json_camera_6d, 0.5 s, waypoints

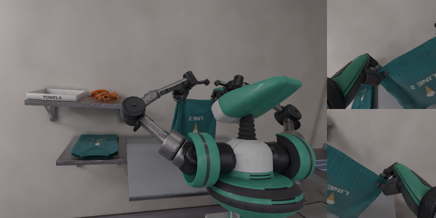R 314 -37 1113, -22 82 52, -15 -56 82, 3, tips 15 41 123, 22 59 126, 4 60 125, -13 54 123, -27 55 109. L 108 -45 1061, -9 82 57, 19 57 -80, 0, tips 19 -43 123, 16 -60 126, 4 -55 125, -13 -50 122, -27 -52 109. Base. Camera 1354, 9 -98 -19
{"right": {"position": [0.314, -0.037, 1.113], "rotation": [-0.964, -0.103, -0.245, -0.148, -0.556, 0.818], "gripper": 0.003, "thumb": [0.015, 0.041, 0.123], "index": [0.022, 0.059, 0.126], "middle": [0.004, 0.060, 0.125], "ring": [-0.013, 0.054, 0.123], "little": [-0.027, 0.055, 0.109]}, "left": {"position": [0.108, -0.045, 1.061], "rotation": [0.977, -0.039, 0.210, 0.194, 0.574, -0.796], "gripper": 0.000, "thumb": [0.019, -0.043, 0.123], "index": [0.016, -0.060, 0.126], "middle": [0.004, -0.055, 0.125], "ring": [-0.013, -0.050, 0.122], "little": [-0.027, -0.052, 0.109]}, "base": [0.000, 0.000, 0.000]}

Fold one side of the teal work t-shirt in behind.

{"right": {"position": [0.313, -0.037, 1.113], "rotation": [-0.965, -0.101, -0.244, -0.149, -0.556, 0.818], "gripper": 0.000, "thumb": [0.019, 0.070, 0.109], "index": [0.020, 0.040, 0.118], "middle": [0.005, 0.049, 0.122], "ring": [-0.013, 0.053, 0.121], "little": [-0.027, 0.055, 0.109]}, "left": {"position": [0.106, -0.045, 1.061], "rotation": [0.977, -0.042, 0.210, 0.195, 0.573, -0.796], "gripper": 0.000, "thumb": [0.019, -0.071, 0.108], "index": [0.019, -0.038, 0.117], "middle": [0.004, -0.046, 0.121], "ring": [-0.013, -0.050, 0.122], "little": [-0.027, -0.052, 0.109]}, "base": [0.001, -0.006, -0.001]}
